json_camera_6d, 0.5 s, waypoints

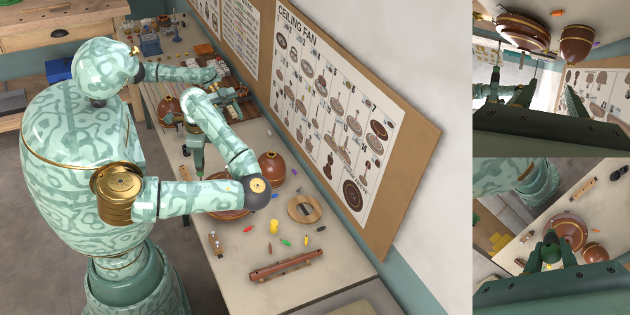R -111 3 1226, 0 72 70, 8 -69 72, 31. L -13 -139 1465, 43 81 -40, 89 -32 32, 55. Base. Camera 1103, -1 -72 -70
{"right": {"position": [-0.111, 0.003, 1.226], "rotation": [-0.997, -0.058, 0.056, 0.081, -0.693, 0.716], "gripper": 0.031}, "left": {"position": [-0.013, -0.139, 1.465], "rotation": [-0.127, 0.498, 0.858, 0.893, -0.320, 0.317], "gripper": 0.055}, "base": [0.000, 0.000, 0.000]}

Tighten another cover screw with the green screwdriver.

{"right": {"position": [-0.111, 0.007, 1.230], "rotation": [-0.999, 0.028, -0.035, -0.044, -0.694, 0.718], "gripper": 0.021}, "left": {"position": [-0.013, -0.139, 1.466], "rotation": [-0.129, 0.499, 0.857, 0.891, -0.321, 0.320], "gripper": 0.055}, "base": [0.000, 0.000, 0.001]}
